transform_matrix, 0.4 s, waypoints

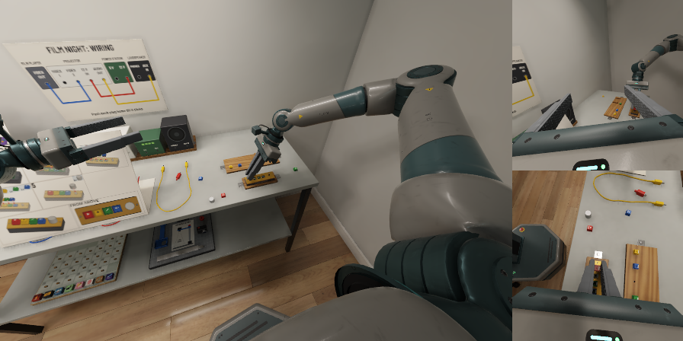R 584 -232 50, 8 49 -87, 99 -16 0, 14. L 680 100 298, 35 -93 -7, -93 -36 3, 128. Camera 130 -37 548, 65 -32 -69, -44 -90 0
right matrix: 0.141 0.987 0.079 0.584 0.858 -0.161 0.488 -0.232 0.495 -0.001 -0.869 0.050; gripper: 0.014
left matrix: 0.055 -0.934 0.353 0.680 -0.056 -0.355 -0.933 0.100 0.997 0.032 -0.072 0.298; gripper: 0.128

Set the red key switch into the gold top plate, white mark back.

right matrix: 0.141 0.987 0.080 0.584 0.858 -0.162 0.488 -0.232 0.495 0.000 -0.869 0.047; gripper: 0.000
left matrix: 0.054 -0.934 0.353 0.680 -0.055 -0.356 -0.933 0.100 0.997 0.031 -0.071 0.299
